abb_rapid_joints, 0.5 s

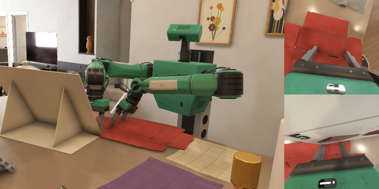R joints 96 5 -94 61 -83 88 -146, 693 40 951, 3 3 -100, 38 -92 -1, 50. L joints 100 32 -102 114 88 -50 13, 526 -11 938, 18 -49 -85, -94 -34 0, 96. Torso joints 551. Base. Camera 1220 814 1286, -70 -68 -20, -70 71 6
T_ROB_R: MoveAbsJ [96.5,4.6,-94.3,60.8,-82.9,87.6,-146.4], vmax, fine, tool0;
T_ROB_R: g_MoveTo 49.9;
T_ROB_L: MoveAbsJ [100.3,32.5,-101.6,114.3,88.5,-50.1,13.4], vmax, fine, tool0;
T_ROB_L: g_MoveTo 96.1;
Set_torso [550.6];
Set_base [0.0,0.0,0.0];

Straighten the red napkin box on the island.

T_ROB_R: MoveAbsJ [95.9,3.3,-95.3,58.4,-84.7,85.7,-145.2], vmax, fine, tool0;
T_ROB_R: g_MoveTo 50.0;
T_ROB_L: MoveAbsJ [99.0,30.8,-103.4,114.1,85.8,-49.8,15.1], vmax, fine, tool0;
T_ROB_L: g_MoveTo 99.9;
Set_torso [548.0];
Set_base [-0.1,0.0,0.0];
